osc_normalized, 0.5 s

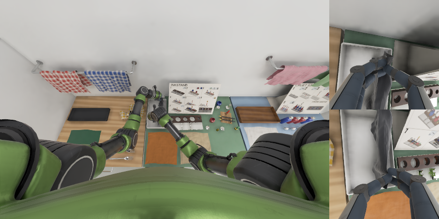R 456 50 124, 32 -24 -92, 0 -97 25, 0, tips 0 8 139, 12 16 145, -12 17 145. L 636 41 126, 32 -23 -92, 0 -97 25, 0, tips 0 6 141, 12 -3 144, -12 -2 144. Base. Head 0 63. Camera 98 1 959, 46 0 -89, 0 -100 0

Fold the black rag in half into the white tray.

[-0.005, -0.149, -0.050, -0.138, 0.000, 0.001, 1.00, 0.000, 0.000, 0.000, 0.000, 0.000, 0.000, 0.000, 0.000, 0.000, 0.002, -0.147, -0.039, -0.134, 0.000, -0.002, 1.00, 0.000, 0.000, 0.000, 0.000, 0.000, 0.000, 0.000, 0.000, 0.000, 0.000, 0.000, 0.000, 0.000, 0.000]
